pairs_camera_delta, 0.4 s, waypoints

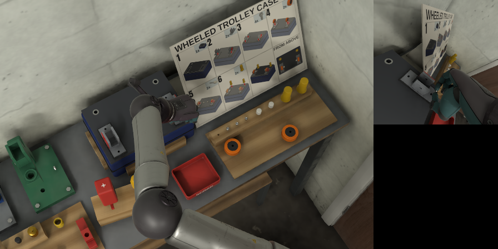R -16 -20 1587, 1 42 91, 81 -53 24, 0, tips 18 35 107, 19 56 107, 6 44 71, -10 41 62, -21 39 56. Base. Camera 2330, -1 -42 -91

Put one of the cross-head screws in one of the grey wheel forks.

position x=+0 y=+1 z=+9 rotation rx=+3.7 ry=+0.6 rz=-0.3 thumb thumb_x=+0 thumb_y=+1 thumb_z=+0 index index_x=+0 index_y=-2 index_z=-1 middle middle_x=+0 middle_y=+0 middle_z=+1 ring ring_x=+1 ring_y=-1 ring_z=+1 little little_x=+0 little_y=+0 little_z=+1 | base forward=-1 left=+0 turn_left=+0.0
